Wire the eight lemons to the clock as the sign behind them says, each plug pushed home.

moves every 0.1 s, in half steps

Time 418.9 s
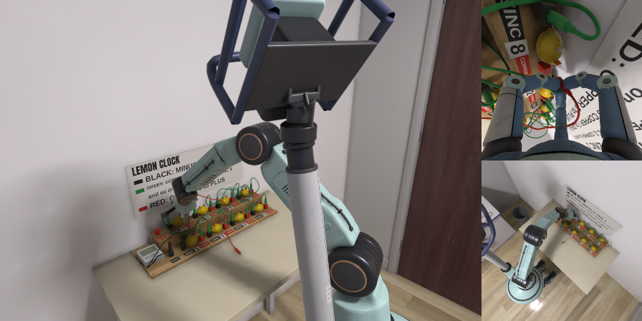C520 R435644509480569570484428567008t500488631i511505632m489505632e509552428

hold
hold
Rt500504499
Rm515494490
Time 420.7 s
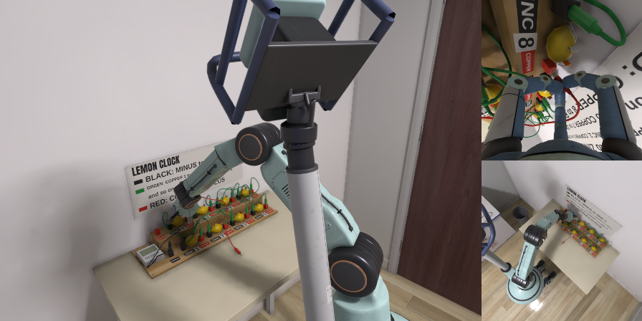C520 R436646509479566572472425560004t500493627i512503633m489503634e508552428

hold
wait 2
R499502506
R495502511
R497504510
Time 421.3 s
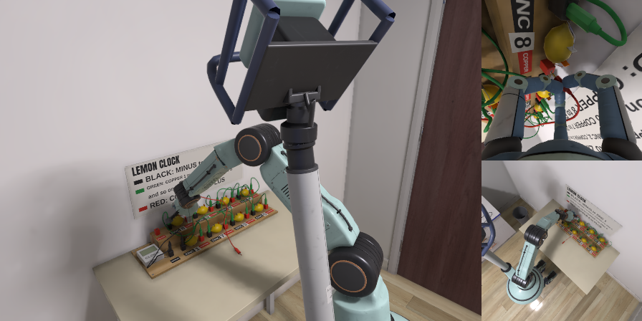C520 R436646511480566572472425560004t500493627i512503633m489503634e508553429

R501506508
R500508504
R500508502
hold
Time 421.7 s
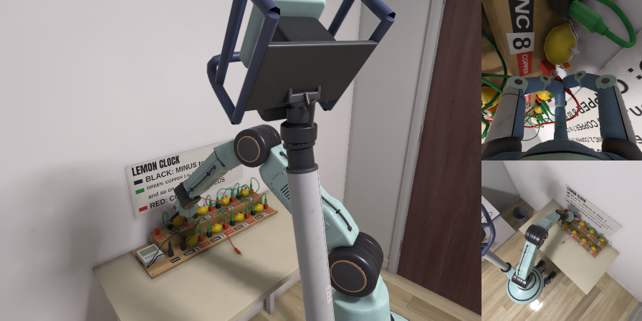C520 R436648511480566572472425560004t500493627i512503633m489503634e507554430

Rt500502501i485494489m516495488
hold
hold
R502506496506500499500t500506498i480491483m520491483
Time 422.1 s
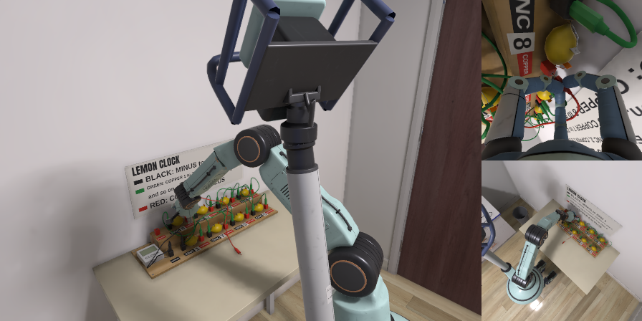C520 R436648511479566572472425560004t500494627i511504634m489503634e507554430

R501510490514500500500t500507497i478490482m522491481
R499516492i478490481
R500522496m523490480
R500524500
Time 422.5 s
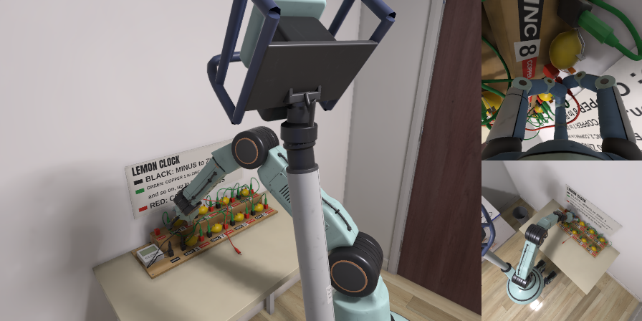C520 R436650510479561577472421555000t500500623i511504634m489503634e506555429

R500528498t500502502i478489480
R500532498
R500534500
R500534500i477487480m524488479
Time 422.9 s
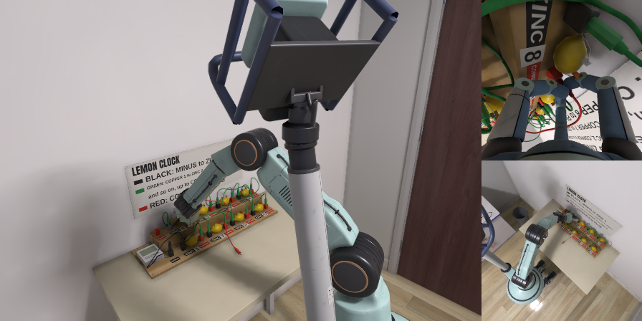C520 R436652510479560577473421554002t500502622i510506634m489505634e505556430

R500530500498500498500
hold
Rt500499503
R500526502i478486481m523488480
R500518502t500493506i485490486m518492485
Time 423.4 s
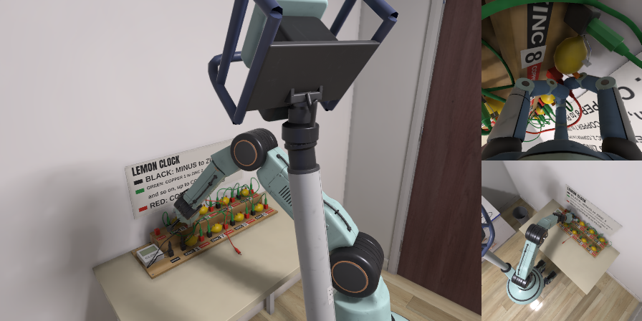C520 R436652510479560577473420554002t500503622i510507634m489505635e505557430

R500508502t500485509i498498495m504500494
R500496502t500480510i508504498m494506497
R500488500t500483508i510505499m492507498
R500486500t500486504i510505501m491508500
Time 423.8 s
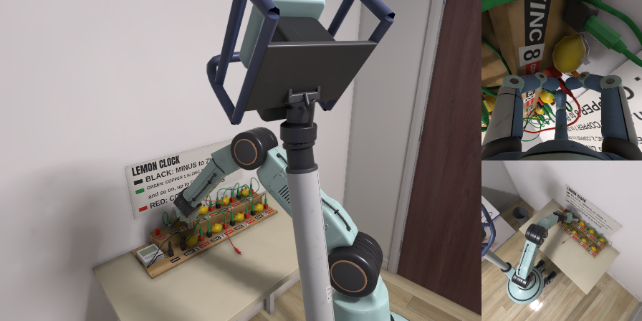C520 R436651510479561576472421555017t500485631i515509632m485508631e505556429

Rt500493502i505503501m493506501
Rt500496500i501501500m495504500
Rm497502501
R502498498
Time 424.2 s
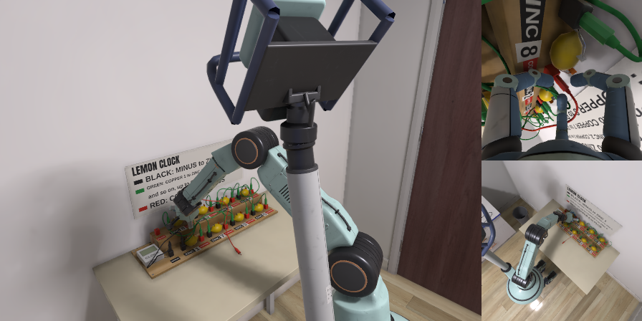C520 R436650510479561576472421555031t500478633i520512633m479513632e506555429

R505486487
R507472473m500500501
R515460458m501499500
R526458447500500496500t500501500m503498500
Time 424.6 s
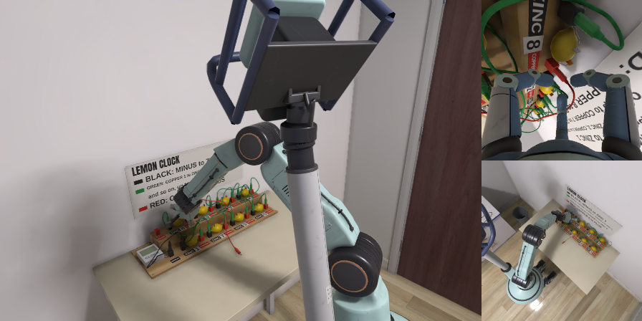C520 R437646506479561576472421555032t500477632i520512632m478513633e509550426

R546474442495504478500
R564496442489510459500
R567518456480514448500m501499500
R565532468469516443500
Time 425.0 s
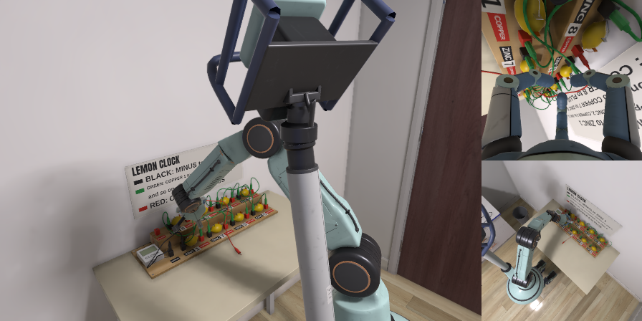C520 R449642494495567574460431560029t500478632i519512632m481512633e513545420

R558540477458516447500
R552538482449514456500
R551534486441512462500
R549532486436512471500
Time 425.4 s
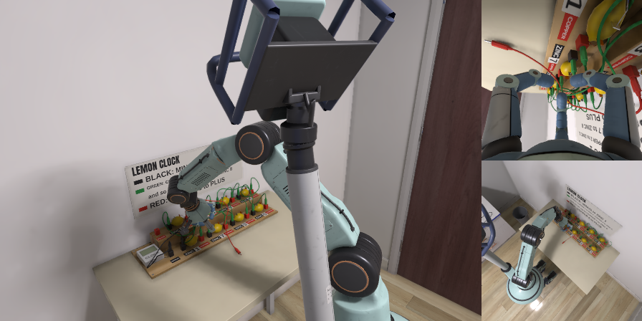C520 R464650488532584543449477583028t500478632i519512632m481511633e508551426

R545532489434510484500
R545532489431506492500
R547532491432504500500
R547530491436504505500
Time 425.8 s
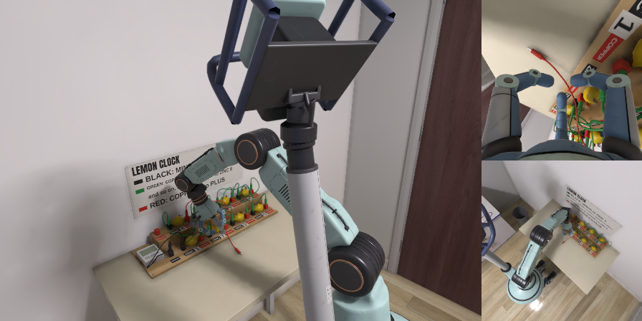C520 R474657484540592497452523585028t500478632i519512632m481511633e508559437

R545530491443506509500
R541528491451506510500
R537524492461506509500
R529518493471504507500
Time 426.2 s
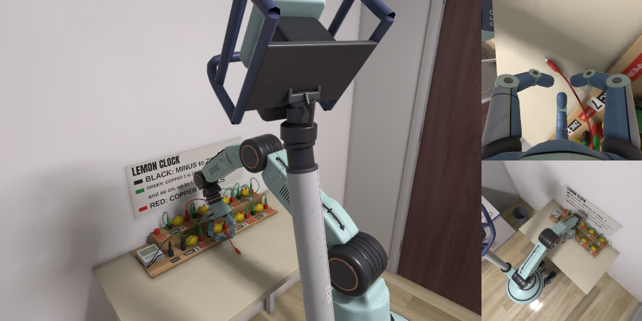C520 R482663481533587462453550573028t500478632i519512632m481511633e511566448

R517512494483502506500
hold
hold
hold
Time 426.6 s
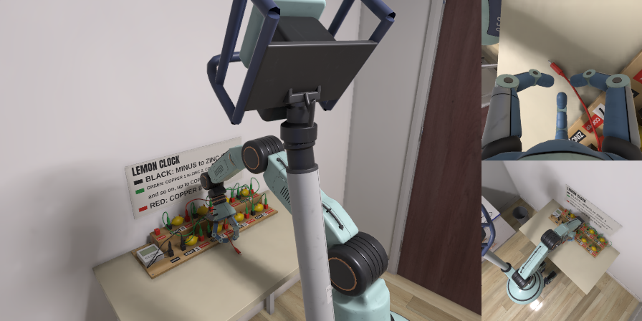C520 R484664480530584455452554569028t500478632i519512632m481511633e512567450

R511506489500504498500
R521512473500506498500
R524518467502508500500
R521524469502508500500
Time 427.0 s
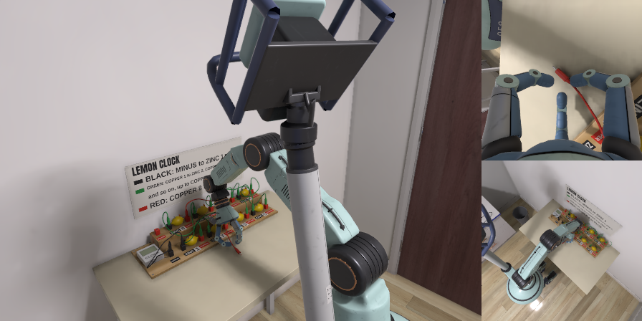C520 R488667475529584455455554571028t500478632i519512632m481511633e514564448

R514528478500506498500
R507528489
R502522498
R500516500
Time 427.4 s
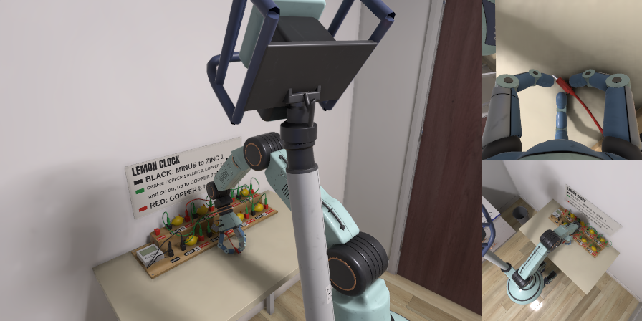C520 R490672472528584454458554572027t500478632i519510631m481510632e514564449

hold
Ri500503502m500503501
hold
Ri500504503m500504502
Rt500505500i496501502m504501501
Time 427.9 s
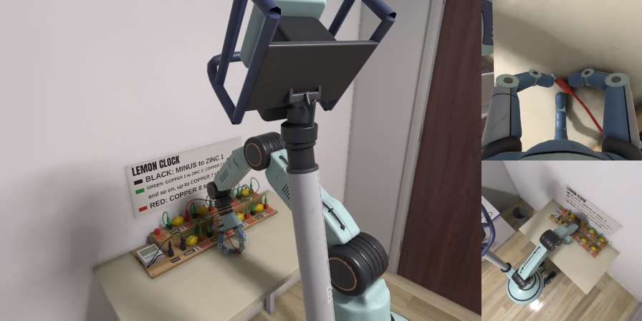C520 R489672473528585454457553573026t500479632i519508631m481508632e514564449

Rm504500501
Ri496500501m504500501
Rt500504500i495500501m504500501
Rm505500501
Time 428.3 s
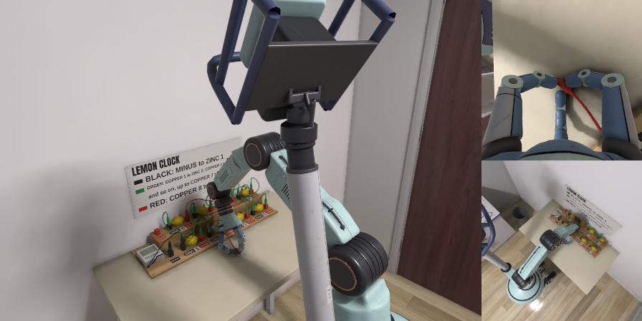C520 R489672473528584454457553573018t500484632i516506632m484507632e514564449

Rt500499501i495500501m505500501
Rt500498500i495500500m505499500
R502510498i495500500m505499500
Ri499503500m505499500
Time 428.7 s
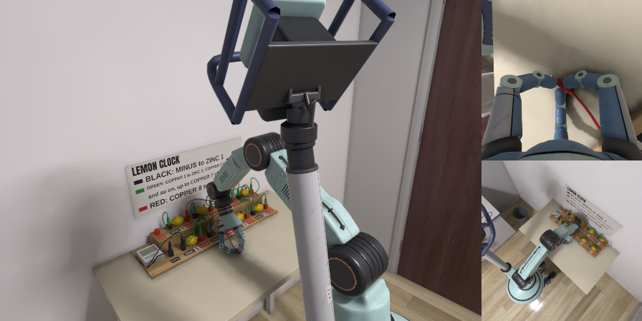C520 R489672473528584454457554573012t500483632i512503632m489504633e514565449

Rt500503499i495501498m504500498
Rt500504498i494500497m505499496
Rt500505498i493500496m506499495
Ri492499496
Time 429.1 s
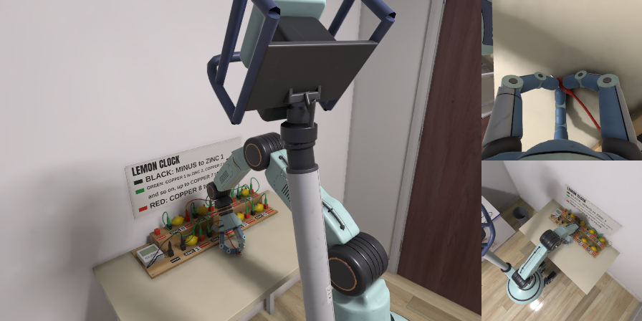C520 R489672473528584454457554573010t500486630i512503632m489504632e514565449

Ri492499495m508498495
Ri491498494m509498494
R502506498i490498494
R500492498t500502501i489498494m510497493
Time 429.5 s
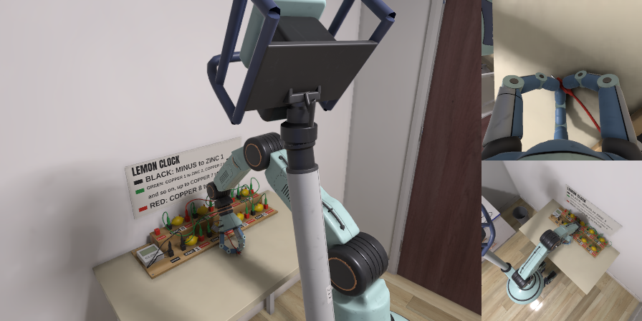C520 R490672472528584454457554573008t500487629i512503632m489504632e514565449

R498472498500500500500t500502500i488498492m511497492
R494448501508498499500t500502500i487497492m512497492
R490428501516498498500i487497490m513496490
R482412502530496501500t500502500i486496490m514496490
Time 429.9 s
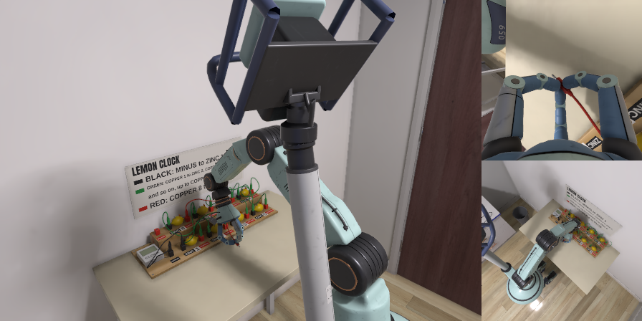C520 R488660473529588462457548577008t500489629i512504632m489504632e516558444

R472398505544494501500
R467392508555496504500
R461394509561498507500i485497489
R445402510562496513500
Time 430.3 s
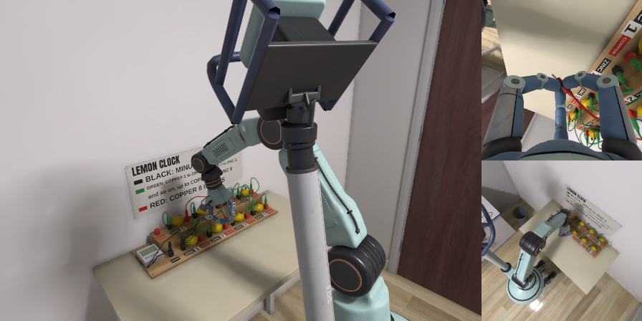C520 R480638476525597502453510588007t500489629i512504632m489504632e523542426

R427418510560496517500m515497489
R409444511557496522500
R396470510551494524500
R386486509547492527500t500501501i485497489m514497490
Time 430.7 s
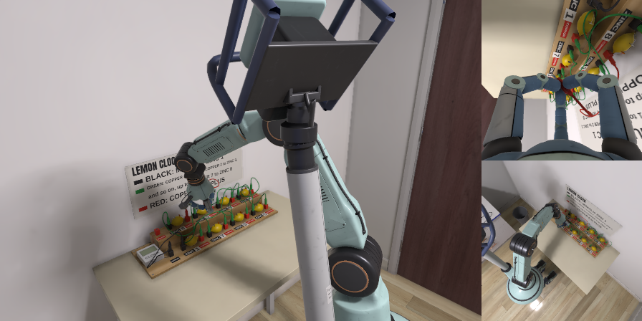C520 R459627479509590542452467581007t500489629i512504632m489504632e525537416

R386496507542492529500
R388500507534492532500m515498490
R388500509528492535500t500500501
R387502511522490538500i485498489m515498489
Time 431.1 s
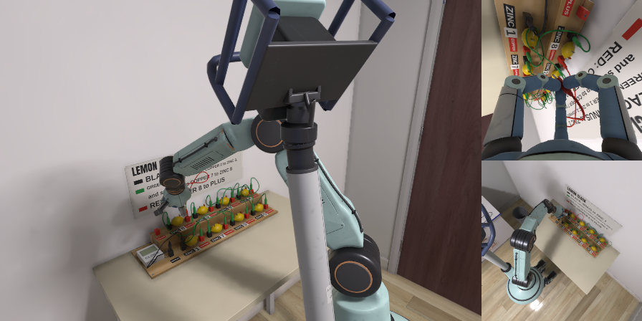C520 R437625481489579561458441569007t500489630i512504632m489504632e518540415

R387508513518490536500
R399526516514492531500
R414548518509492523500i484498488
R440566519504494514500
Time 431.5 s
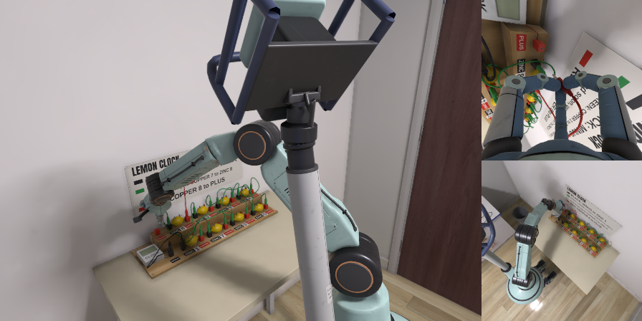C520 R412631485467567567470426559007t500489630i512504632m489504632e507548417

R470572518501496506500t500499502
R487566514
R495548511
R499526506498500500500m516498489
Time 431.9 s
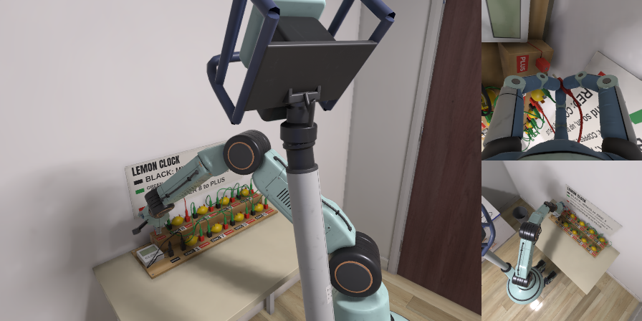C520 R409643487465566566470425559008t500488631i511505632m489505632e500555420

hold
R502502500
hold
Rm516499489
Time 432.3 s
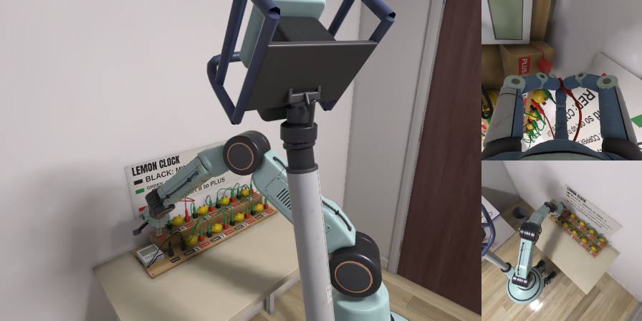C520 R409644487465567566470426560008t500488631i511505632m489505632e500556421

hold
hold
Ri484497487
hold
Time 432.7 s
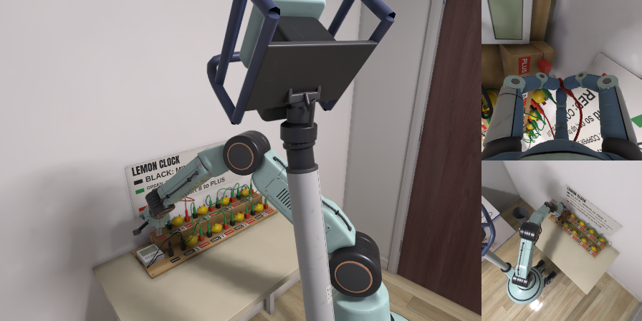C520 R409644487465567566470426560009t500488631i511505632m489505632e500556421

hold
hold
hold
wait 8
R502510502508496499500
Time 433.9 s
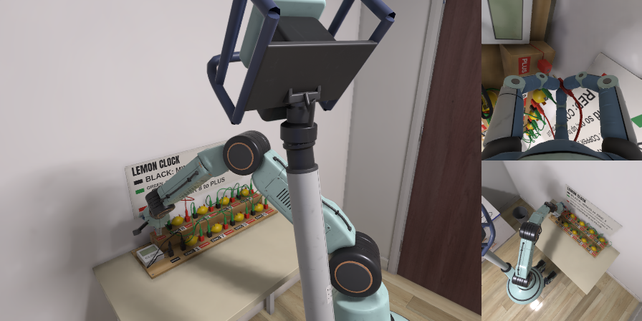C520 R409644487465566566470425559009t500488631i511505632m489505632e500556421

R502518502512492497500
R500518504508494497500
R501514506t500500501
R501512508
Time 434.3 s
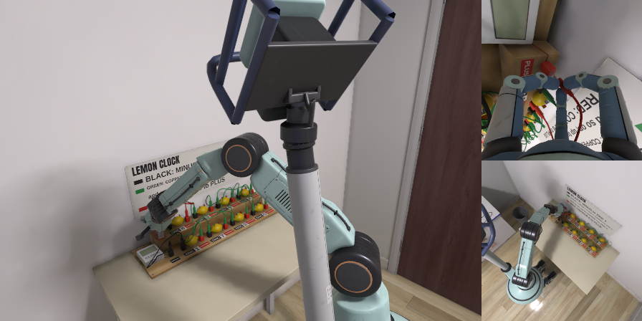C520 R410648488464564568467423554009t500487632i511505632m489505632e499557421

R501510506
R500510502t500501499
R500510500
hold
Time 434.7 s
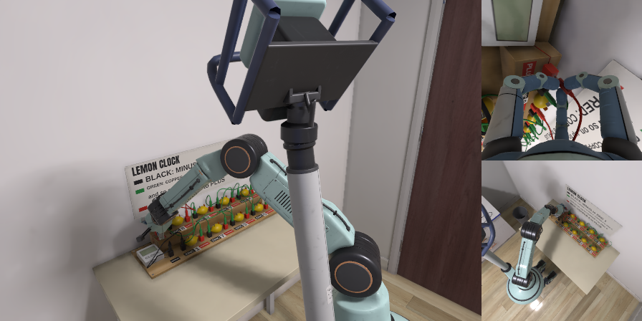C520 R410649489464563568467423554009t500487631i511506632m490506632e498558422

hold
Rt500500501
hold
hold
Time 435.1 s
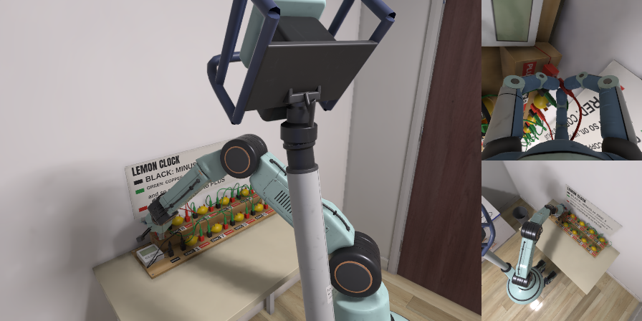C520 R410649489464564568467423554009t500487631i511506632m490506632e498558422

hold
R500512498502500500500
R500522496504500500500t500505498i479492481m521494482
R498528498504500498500t500506497i478491480m522493481
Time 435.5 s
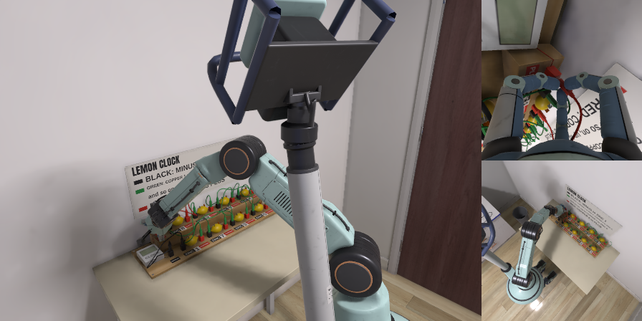C520 R410651488464562569467422553009t500488631i511507632m490507632e497559422

R498530500i479492481m521494483
R500532500t500503499
R500532500t500502500
R500532500t500506495i482487485m518487485
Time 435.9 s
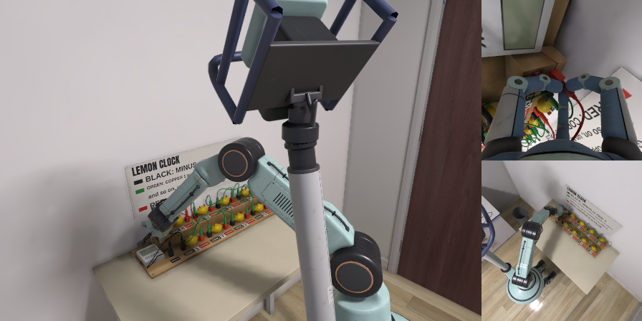C520 R410653488464561570467421552008t500493628i511510631m489510632e496561422

Rt500504496
R498528500
Rt500501500
Rt500500501
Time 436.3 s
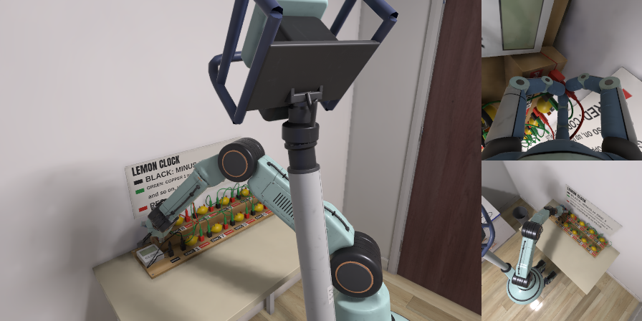C520 R410653489464561570467421552005t500496624i511509631m489509631e496561422

Ri483487486
Ri484488488m516488487
R500520498i492494495m508494495
R500510498t500499500i500500501m501500500
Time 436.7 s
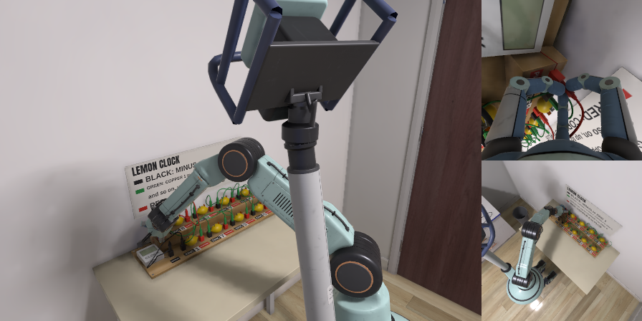C520 R410653488464562570467421552006t500496625i511510631m489509631e496561422

R500500500t500497500i502501500m498501500
R498490500t500495500i504502500m497502500
R498488502t500489503i508503500m493503500
Rt500488506i508503501m492503501
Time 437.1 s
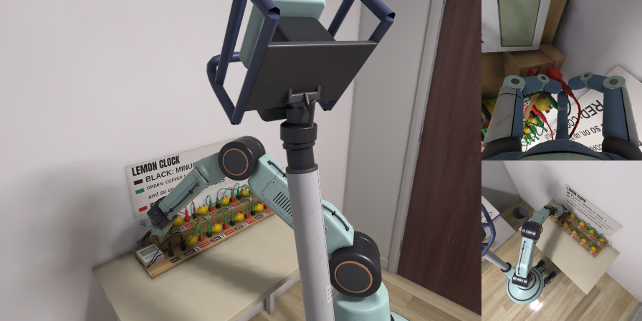C520 R410651488464562570466422553018t500488626i516512632m484511632e497560422

R500496500t500489506i504500501
Rt500493505m498500501
Rt500496502
Rt500498501i500499500m501499500
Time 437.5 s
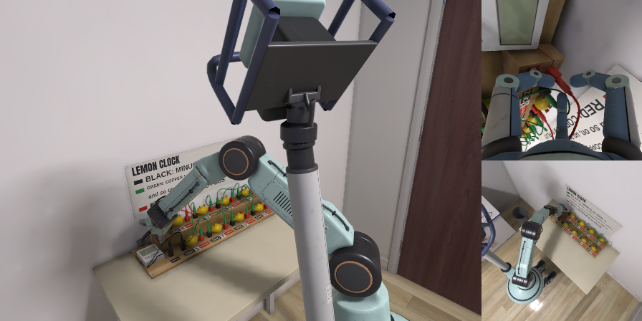C520 R410651488464562570466422553028t500480632i519512632m480512633e497559422

hold
hold
Rt500499500
Rt500497500i502501500m498501500
R505490491t500488502i512507505m488507505
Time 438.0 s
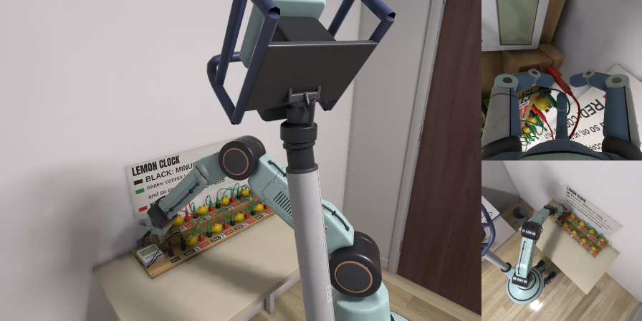C520 R410651488464562570466422553030t500477632i520512632m480512633e497559422

R510476479t500487504
R518460464
R525448455m496502501
R528438444
